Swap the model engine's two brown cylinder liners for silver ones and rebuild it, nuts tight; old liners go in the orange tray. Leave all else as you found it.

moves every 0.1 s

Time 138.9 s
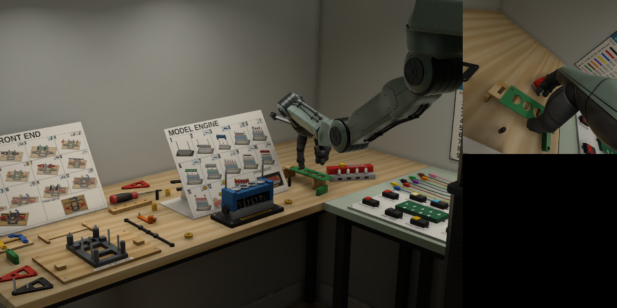C517 R568688834501600501579498562069t520512649i531600650m508601650r487549580e583635734

hold
R500508500
R500516500
R500516499500499500500
R500512500
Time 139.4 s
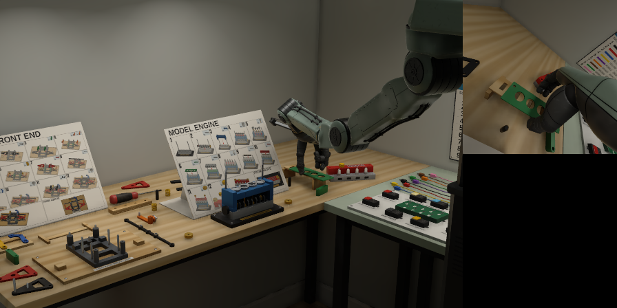C517 R568694834501600501578499563069t520512649i531600650m508601650r487549580e583636733

R500509500500500500500
R500506500
hold
hold
R500500500
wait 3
Rt500503500i500497500m500497500
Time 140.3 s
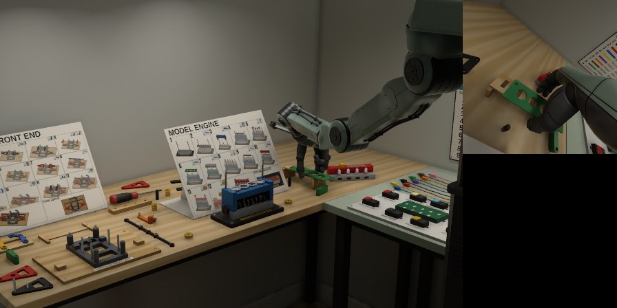C517 R568696834501600501578499562069t520512649i531600650m508600650r487549580e583635733

Rt500507500i500493500m500493500
Rt500510500i500490500m500490500
Rt500511500i500490500m500489500
Rt500502500i500499500m500499500
Rt500506499i500498499m500499499r500500497
Rt500510498i499497499m500498498r500500496
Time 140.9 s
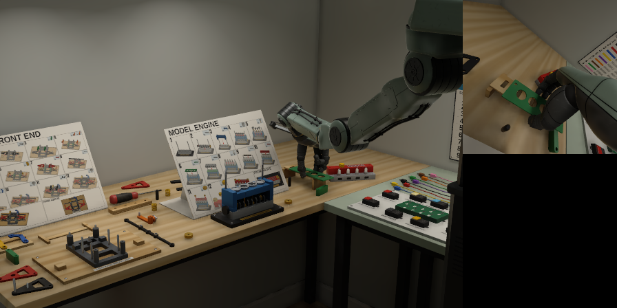C517 R568696834501600501578499562054t520519649i531592650m508592650r487549580e583635733

Rm500496499
Rt501510499i499494500m500494500r500500497
Rt501509499m500494499r500500497
Rr500500497
Ri500494499r500500497
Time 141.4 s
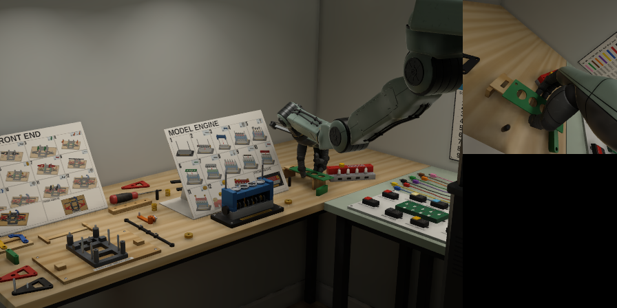C517 R568696834501600501578499562051t520521649i530591650m508591650r487549574e583635733

Rr500501497
R500495500
R500486500r500501497
R501478499500499500500
R502475498500496500500
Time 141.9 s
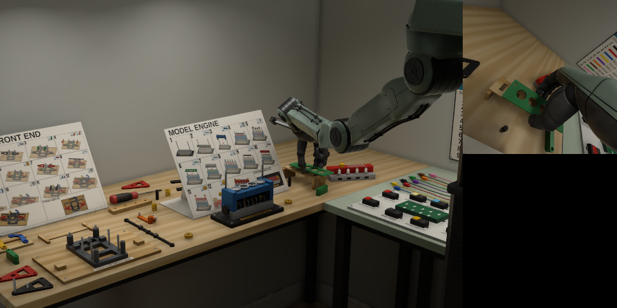C517 R568691834501600501578498563051t520520649i531591650m509591649r487550569e583636733

R502475496500492500500t501510499r500501498
R501475492499487500500
R499476487499484500500
R494477482500482500500
R487479479500481500500
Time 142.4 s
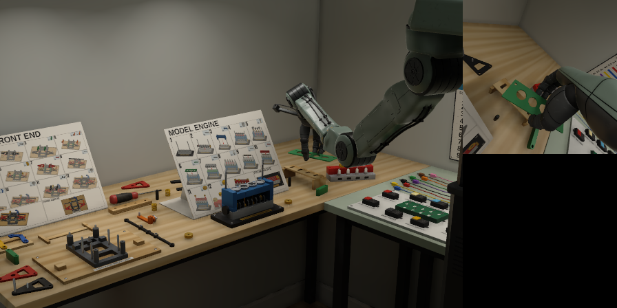C517 R568677829501600501559498580051t520520649i531591650m509591649r487551567e587646726

R482481477500481499500
R479483475499481499500
R477484473499481500500
R474485472499481501500
R472487471499481500500
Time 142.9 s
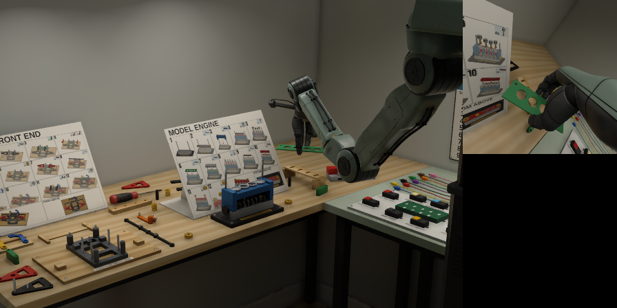C517 R556668814501600502527498596051t520520649i531591650m509591649r487551567e587653717

R470488470499481500500
R468490469499481500500
R467490470499481501500
R467491470499481501500
R466492469499481500500
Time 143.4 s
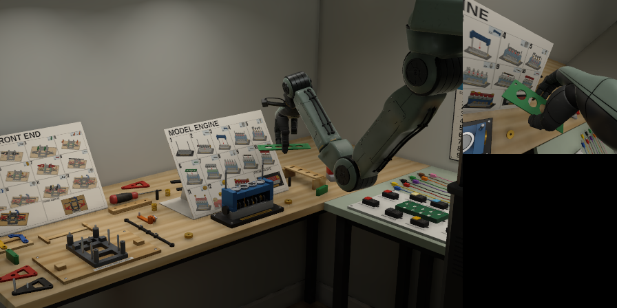C517 R539662798500600502490498599051t520520649i531591650m509591649r487551567e584657710

R465494469499481500500
R463495470499481501500
R461497470499481501500
R461499470499481500500
R460501470499481500500
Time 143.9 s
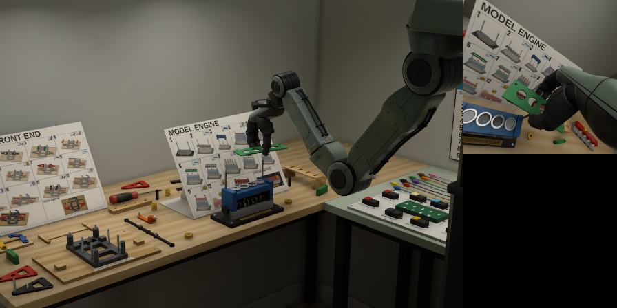C517 R518659781500600502455499589051t520520649i531591650m509591649r487551567e579657705

R461502472499482501500
R467503478499486501500
R477502485500490501500
R489501493
hold
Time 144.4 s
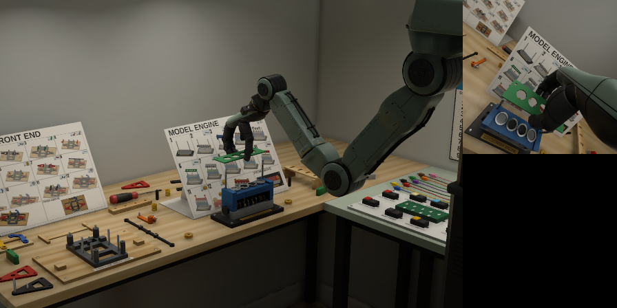C517 R503660771500600502436499577051t520520649i531591650m509591649r487551567e575657702

hold
hold
hold
hold
hold
R508502492499500500500
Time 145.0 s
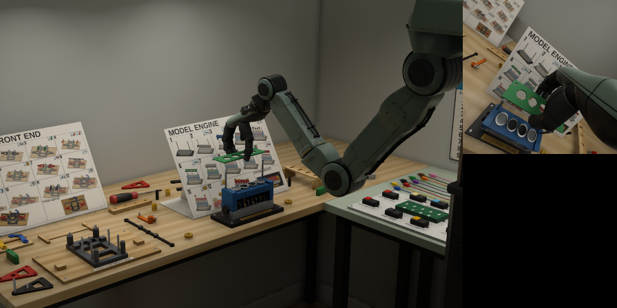C517 R503660771499600501436498577051t520520649i531591650m509591649r487551567e575657702

R514504484
R515506482
R513507484
R507509491499500500500
R502509498
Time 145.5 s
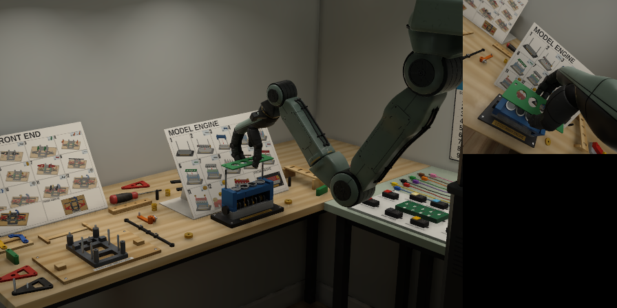C517 R510664763499600501436499577051t520520649i531591650m509591649r487551567e580662696

R500507501
R500504500
R501502499
R501502500
R500503500
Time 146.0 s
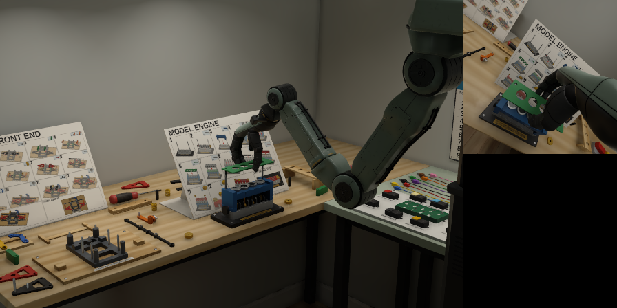C517 R510666763499600500436499577051t520520649i531591650m509591649r487551567e581663695

R500503500
R500502500
R500502500
hold
hold
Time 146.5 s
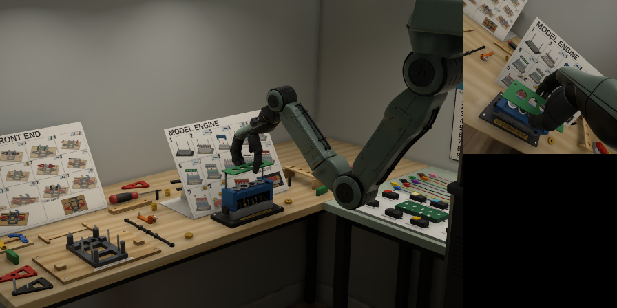C517 R510668763499600500436499577051t520520649i531591650m509591649r487551567e582663695

hold
R500507500
R500514500
R500516500
R500516500
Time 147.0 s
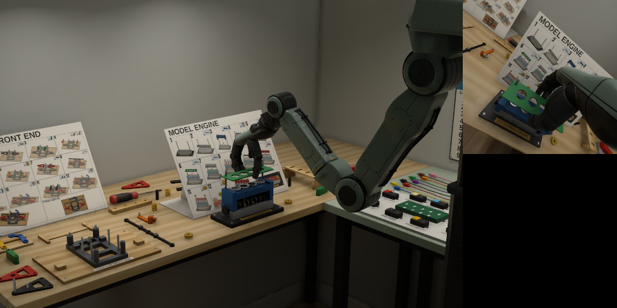C517 R510673763499600500436499577051t520520649i531591650m509591649r487551567e583665693

R500517500
R500516500
R501514500
R501511500
R500507500
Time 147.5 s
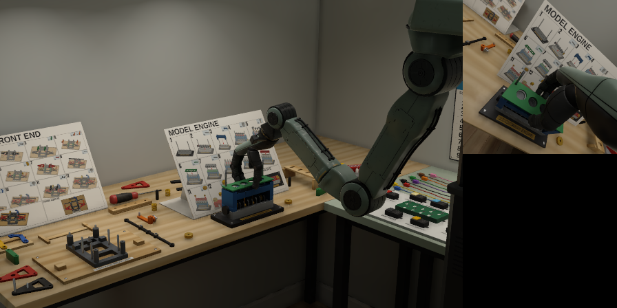C517 R510681763499600500436499577051t520520649i531591650m509591649r487551567e586667690

R500505500
R500503500
Rt501511499m499496500r500501500
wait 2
Rt500505500i500498500m500498500
Rt500500499i500499500m501500500r500499500
Rt500499500i500501500
Rm500501500
Rt500499500i500501500m500501499
Ri500502500m500502499
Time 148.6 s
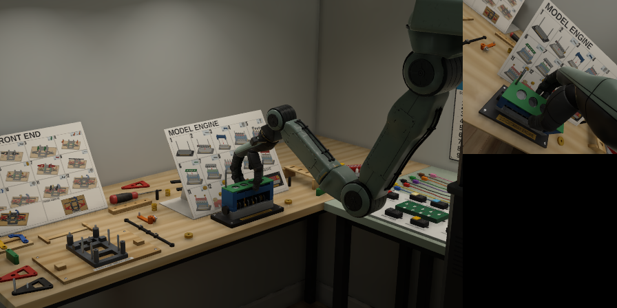C517 R510682763499600500436499577055t520518649i531592650m508592650r487551567e587667690

Rt500495500i500505500m500505500r500500501
Rt500493500i500508500m500508500r500498506
Rt500495500r500498509
Rr500498509
Rr500499506
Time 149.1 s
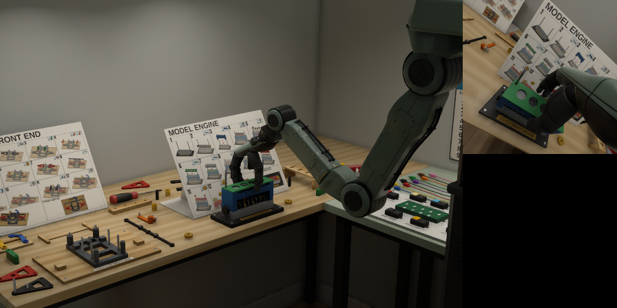C517 R510682763499600500436499577069t520512649i531600650m509600649r487549576e587667690

Rr500500504
R500495500
R500486500
R503479504
R508476512500501500500
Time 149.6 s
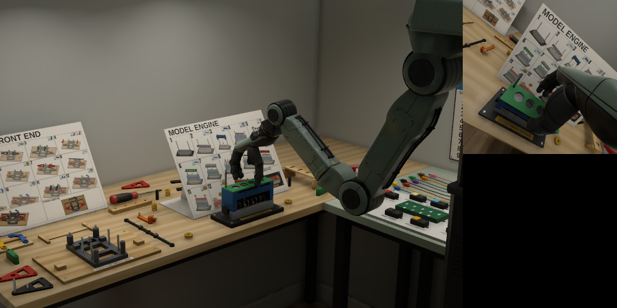C517 R510677763499600500436499577069t520512648i531600650m509601649r487549579e585666692

R515475521500502500500
R523473530500502500500
R529475534500502500500
R534479536500502500500
R536485536
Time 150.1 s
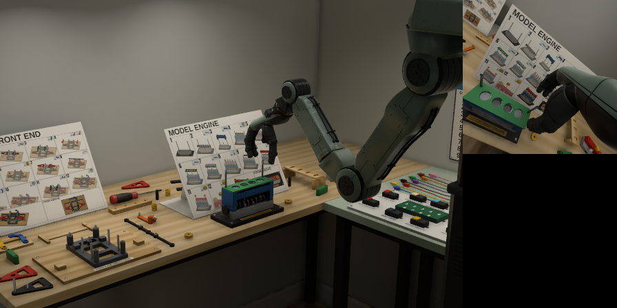C517 R522665777498600500439499579069t520512648i531600650m509601649r487549580e586661704

R538490536500501499500
R539494536m500500501
R541497535
R541499535
R542503534500500500500
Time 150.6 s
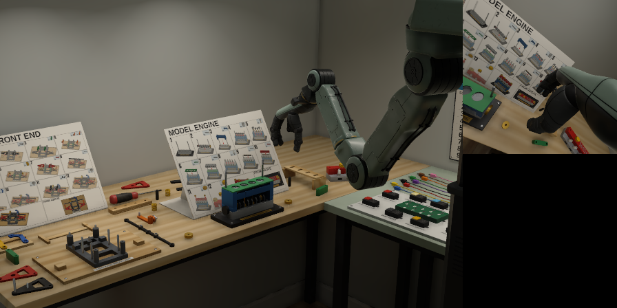C517 R546661799499600500439499580070t520512648i531600650m509601650r487549580e595657716

R542505533
R541507533
R540509533501502500500
R540511533501504500500
R540513533501505500500
